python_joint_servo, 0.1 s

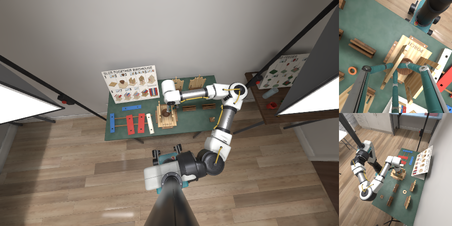R joints 105 42 -94 129 99 -91 2, 464 -109 127, -3 -6 -100, 10 99 -6, 12, tips 0 -14 202, 10 6 199, -11 5 199. Torso joints 289. Base. Camera 107 -19 988, 35 -7 -93, -21 -98 0
arm.servo_j([1.841, 0.732, -1.641, 2.247, 1.735, -1.594, 0.038])
arm.gripper.move(0.012)
arm.move_thumb(0.000, -0.014, 0.202)
arm.move_index(0.010, 0.006, 0.199)
arm.move_middle(-0.011, 0.005, 0.199)
torso.move(0.289)
base.move(0.000, 0.000, 0.000)

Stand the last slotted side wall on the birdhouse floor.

arm.servo_j([1.842, 0.732, -1.640, 2.246, 1.736, -1.595, 0.037])
arm.gripper.move(0.016)
arm.move_thumb(0.000, -0.017, 0.202)
arm.move_index(0.012, 0.003, 0.198)
arm.move_middle(-0.013, 0.004, 0.198)
